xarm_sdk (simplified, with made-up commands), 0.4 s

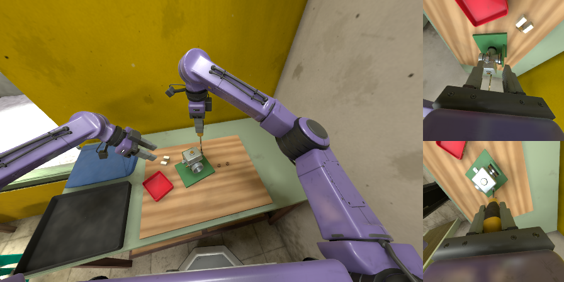R 533 13 283, 0 0 -100, 100 -7 0, 30. L 488 206 196, 10 -60 -80, 98 17 -1, 43. Base. Camera 130 -4 640, 67 -5 -74, -7 -100 0
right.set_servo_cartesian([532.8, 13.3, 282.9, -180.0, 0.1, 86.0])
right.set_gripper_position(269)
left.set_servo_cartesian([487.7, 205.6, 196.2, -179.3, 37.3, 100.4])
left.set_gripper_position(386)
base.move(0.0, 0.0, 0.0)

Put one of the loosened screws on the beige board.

right.set_servo_cartesian([532.0, -33.6, 326.7, -180.0, 0.2, 77.4])
right.set_gripper_position(0)
left.set_servo_cartesian([486.8, 161.1, 188.8, -178.2, 21.5, 108.1])
left.set_gripper_position(180)
